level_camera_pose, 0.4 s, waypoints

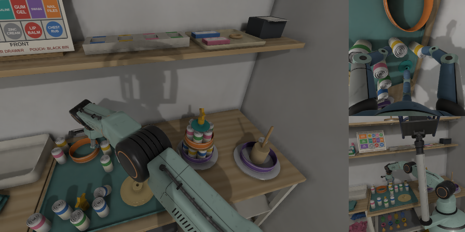R -364 589 566, -15 91 38, 16 -36 92, 72, tips 0 -44 147, 38 22 147, -38 22 147. Base. Camera 729, 0 63 78, 100 0 0
R409647391485591538516464592072t500500500i500500500m500500500 B500500500

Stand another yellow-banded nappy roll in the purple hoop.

R409648392484591539516464592070t500502500i498499500m502499500
